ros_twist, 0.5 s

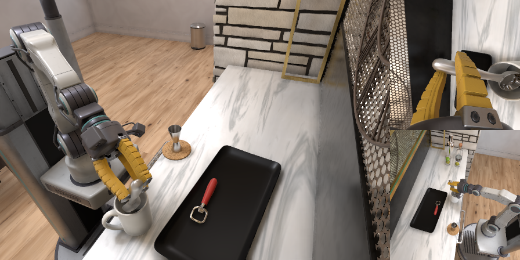R 477 -196 1097, 81 -38 -45, -56 -28 -78, 37. Camera 712 -431 1489, -32 71 -62, 92 39 -3

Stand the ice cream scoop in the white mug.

twist: {linear: {x: -0.011, y: 0.005, z: -0.086}, angular: {x: 0.00, y: 0.03, z: 0.00}}
gripper: {position: 0.019}
